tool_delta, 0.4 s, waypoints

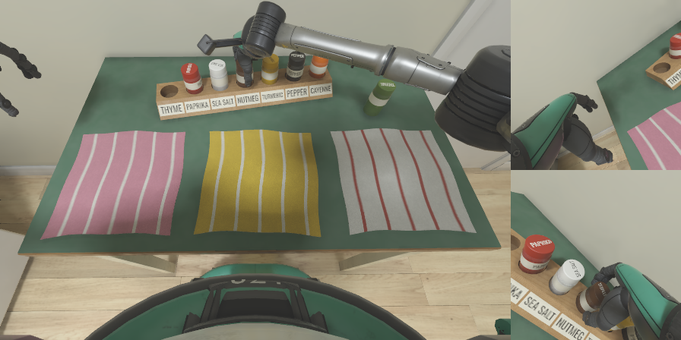R -29 413 514, -3 99 14, -24 -14 96, 50, tips 15 12 124, 24 77 126, 6 77 126, -10 42 57, -22 41 52. L -456 324 349, 0 100 1, 8 1 -100, 84, tips 15 3 124, 23 -96 126, 7 -96 125, -10 -40 66, -21 -39 60. Base. Head 0 55. Camera 482, 0 88 47, 100 0 0

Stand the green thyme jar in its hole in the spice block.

R500500500500500500525t500490500i500515500m500515500r500499506l500498507 L500500500500500500499t500500500m500500500r500500500l500500500 B500500500
